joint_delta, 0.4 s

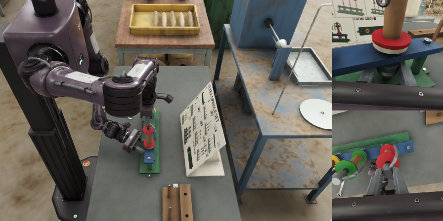R joints 101 32 -115 118 -69 0 0, 383 -104 269, -1 1 -100, -10 -99 -1, 20. L joints 11 4 -97 55 61 -7 -139, 384 -104 56, 88 -40 -25, -42 -91 1, 38. Torso joints 871. Base. Camera 424 -877 1124, 3 70 -72, 100 -3 2

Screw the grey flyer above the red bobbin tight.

R464507537493466482973480 L500499500498500500500462 T501 B500500500
